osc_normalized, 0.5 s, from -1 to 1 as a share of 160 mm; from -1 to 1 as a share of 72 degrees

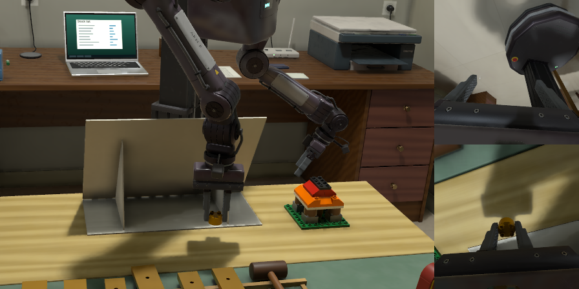R 181 -440 806, 0 0 -100, -91 -40 0, 30. L 184 349 643, -46 -19 -87, 21 -97 10, 110. Base. Camera 642 -1711 1472, -33 88 -34, 93 37 6

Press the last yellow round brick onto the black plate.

[0.525, 0.475, 0.303, 0.022, 0.009, 0.088, 1.00, 0.003, 0.001, -0.001, 0.000, 0.000, 0.000, -1.00, 0.000, 0.000, 0.000]
